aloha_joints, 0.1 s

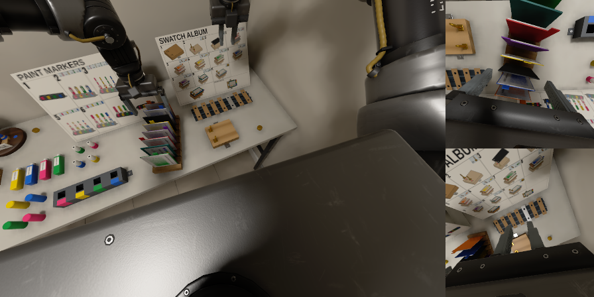R joints 117 17 -115 74 -76 19 -26, 654 -210 1114, 20 -3 -98, -14 -99 0, 30. L joints 110 10 -121 88 -66 27 -21, 540 122 990, -12 1 -99, 14 99 0, 110. Torso joints 756. Base. Head -18 65. Camera 108 -19 1430, 41 -13 -90, -30 -95 0
[1.923, 0.172, -2.114, 1.535, -1.145, 0.477, -0.373, 1.00, 2.048, 0.301, -2.011, 1.293, -1.323, 0.333, -0.459, 0.28, 0.756, 0.000, 0.000, 0.000, -0.310, 1.129]

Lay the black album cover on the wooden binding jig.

[1.893, 0.157, -2.126, 1.519, -1.135, 0.454, -0.381, 1.00, 2.047, 0.299, -2.013, 1.289, -1.322, 0.334, -0.461, 0.28, 0.756, 0.000, 0.000, 0.001, -0.310, 1.129]
